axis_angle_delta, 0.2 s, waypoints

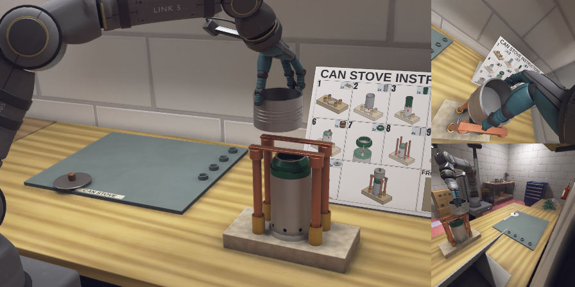R 478 -337 290, 0 3 -100, 93 -37 -2, 81, tips 12 -9 104, 18 88 104, 4 86 105. Base. Camera -420 -670 573, 83 43 -36, 44 -90 -5

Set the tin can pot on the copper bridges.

position: -2.1 -3.1 -1.2; rotation: 0.01 -0.01 -1.00 1.5; gripper: 6.9; thumb: 0.0 1.5 0.3; index: -0.1 -0.9 0.2; middle: 0.1 -0.7 0.1
